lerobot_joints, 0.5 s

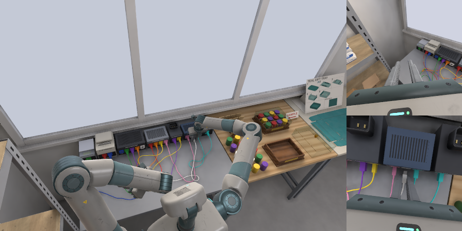R joints 108 59 -125 95 -92 61 -132, 657 -461 44, 22 -4 -97, -19 -98 0, 15. L joints 154 13 -95 142 -64 102 -28, 366 154 403, 64 51 -57, 62 -79 0, 30. Torso joints 635. Base. Camera -183 212 1348, 61 -35 -71, -47 -88 3
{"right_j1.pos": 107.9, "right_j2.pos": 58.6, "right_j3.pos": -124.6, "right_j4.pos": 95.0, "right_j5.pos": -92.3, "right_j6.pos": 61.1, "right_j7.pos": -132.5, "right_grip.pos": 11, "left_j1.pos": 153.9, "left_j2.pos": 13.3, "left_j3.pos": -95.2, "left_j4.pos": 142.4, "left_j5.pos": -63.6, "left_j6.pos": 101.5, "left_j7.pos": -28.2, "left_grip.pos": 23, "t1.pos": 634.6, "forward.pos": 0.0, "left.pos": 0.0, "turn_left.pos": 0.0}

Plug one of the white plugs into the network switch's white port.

{"right_j1.pos": 106.2, "right_j2.pos": 56.3, "right_j3.pos": -123.3, "right_j4.pos": 89.6, "right_j5.pos": -89.8, "right_j6.pos": 60.6, "right_j7.pos": -136.1, "right_grip.pos": 0, "left_j1.pos": 153.9, "left_j2.pos": 13.3, "left_j3.pos": -95.2, "left_j4.pos": 142.3, "left_j5.pos": -63.7, "left_j6.pos": 101.5, "left_j7.pos": -28.2, "left_grip.pos": 23, "t1.pos": 634.6, "forward.pos": 0.0, "left.pos": 0.0, "turn_left.pos": 0.0}
